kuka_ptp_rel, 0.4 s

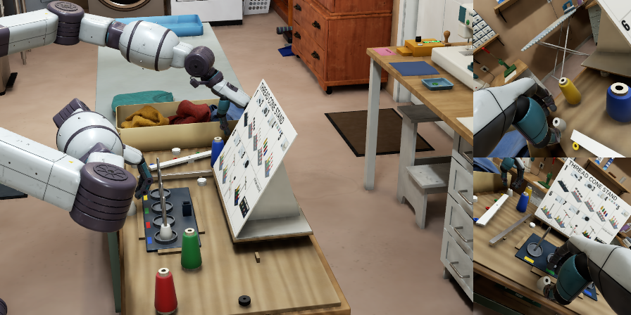R joints 97 28 -93 132 33 -102 102, 526 50 81, 0 0 -100, 100 -4 0, 34, tips 21 31 153, 34 85 155, 9 85 154. L joints 113 56 -102 77 88 -37 6, 879 418 79, 0 0 -100, -95 30 0, 39, tips 21 -28 153, 33 -88 155, 9 -88 154. Torso joints 444. Base. Camera 563 -1747 971, 13 90 -41, 99 -15 -2

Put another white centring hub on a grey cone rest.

R: PTP_REL {A1 -1.67, A2 -0.36, A3 -1.31, A4 -0.69, A5 -2.39, A6 0.52, A7 0.40}
R: GRIP(34.6)
